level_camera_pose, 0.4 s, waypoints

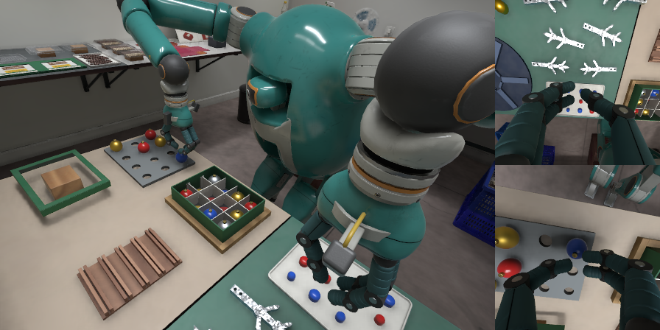R -163 425 650, 0 100 0, 87 0 -50, 12, tips 0 -15 130, 12 14 130, -12 14 130. L 126 270 165, 0 100 0, -74 0 67, 7, tips 0 13 146, 12 -12 147, -12 -12 146. Base. Camera 478, 6 58 82, 100 -10 0
R459606413500600500587500450012t500500500i500500500m500500500 L531568291500600500426500567007t500500500i500500500m500500500 B500500500

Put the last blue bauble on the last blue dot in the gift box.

R459608413500600500587500450012t500501500
